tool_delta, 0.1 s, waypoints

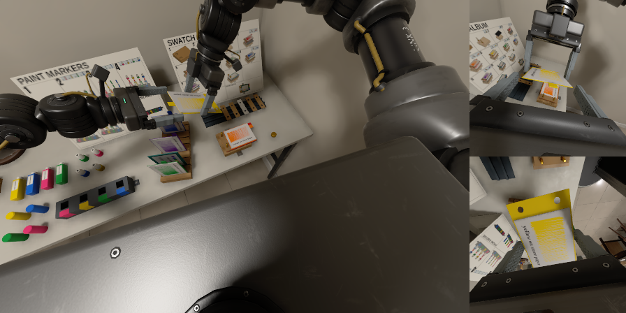R -120 363 365, -43 86 -27, 54 0 -84, 99. L -182 337 325, 80 34 50, 53 0 -85, 110. Base. Head -18 65. Camera 1428, 0 90 43, 100 0 0

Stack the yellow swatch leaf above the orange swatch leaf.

R519509499494502490495 L525501468500499500500 B500500500
